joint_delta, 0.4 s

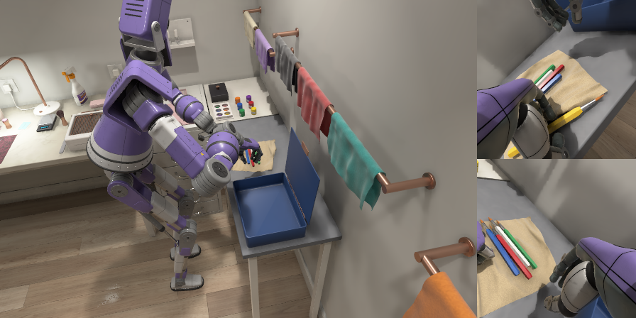R joints 65 43 -84 122 13 -68 67, 394 -58 809, 0 0 -100, 94 35 0, 22, tips 15 28 125, 21 65 126, 4 66 125, -12 66 122. L joints 23 38 -55 117 -7 -58 51, 323 83 717, 0 -1 -100, -96 30 0, 13, tips 18 -27 106, 17 -66 107, 6 -43 74, -10 -40 66. Torso joints 459. Base. Camera 232 -1137 1757, 8 75 -65, 99 -16 -6

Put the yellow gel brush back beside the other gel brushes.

R500500500500500500500499t500500500i500500500m500500500r500500500 L500499500498500501500493t500495500i500504500m500499500r500500499 B500500500
